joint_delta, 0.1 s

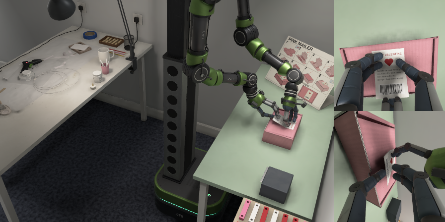R joints -54 -11 83 -22 -60 64, 413 2 903, 89 -2 -45, 45 -1 89, 13, tips 0 -16 146, 12 14 147, -12 14 147. L joints -22 7 71 39 -65 81, 498 -3 889, 23 -1 -97, -22 -97 -4, 28, tips 0 23 146, 12 -22 147, -12 -22 146. Torso joints 842. Base. Camera 598 -1575 2052, -37 71 -60, 89 46 0

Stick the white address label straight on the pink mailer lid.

R498498503502497500499t500502499i500500500m500500500 L500502486502509492507t500504502i500500500m500497502 B500500500
